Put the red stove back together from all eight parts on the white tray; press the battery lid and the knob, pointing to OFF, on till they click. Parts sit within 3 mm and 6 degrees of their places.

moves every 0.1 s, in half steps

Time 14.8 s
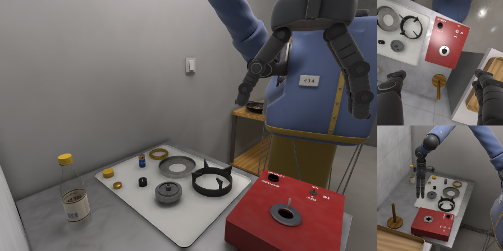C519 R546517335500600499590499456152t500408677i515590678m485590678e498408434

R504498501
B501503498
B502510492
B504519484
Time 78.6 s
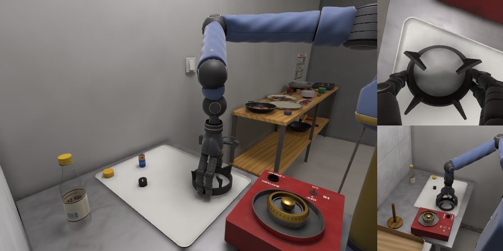C519 R519601401499600498457498410136t500418677i515577678m485576678e532469499

R505450495500496500500
R508434492500490500500
R510426484502482500500e501468496
R517430475502472500500e497466487
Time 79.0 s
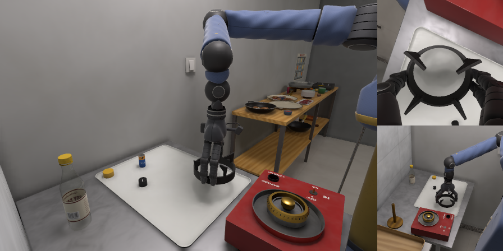C519 R520588399499600498467498406136t500418677i515577678m485576678e533464500

R520436468500466500500e496470483
R525444465500464500500e494472476
R528450462500466500500e491476469
R532458456500464498500e489478462
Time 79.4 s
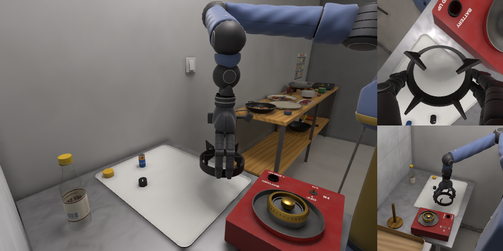C519 R526577391500600498494498400136t500418677i515576678m485576678e531457495

R533464453500464498500e487480460
R533468453500466500500e488482458
R535472451500466500500e487482453
R536476449500464500500e487486447
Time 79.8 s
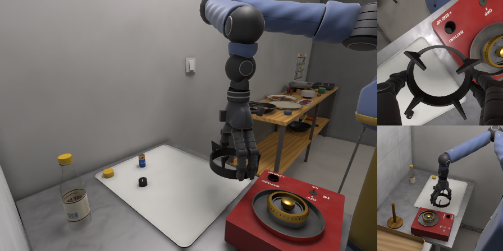C519 R533571380500600498522498402136t500418677i515577678m485576678e528452484

R536478449500464500500e488486450
R537480450500464500500e489488446
R537482450500466500500e490486450
R536482447500466500500e491486446
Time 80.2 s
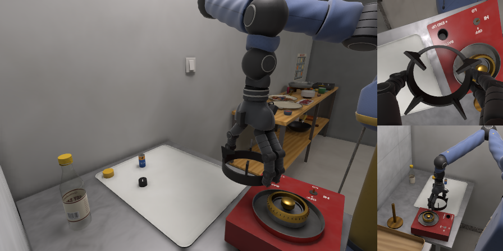C519 R540569370500600499545499411136t500418677i515577678m485576678e526448471

R536482447500464500500e491488444
R536484447498464500500e495486447
R538486448499466498500
R538486446500468498500
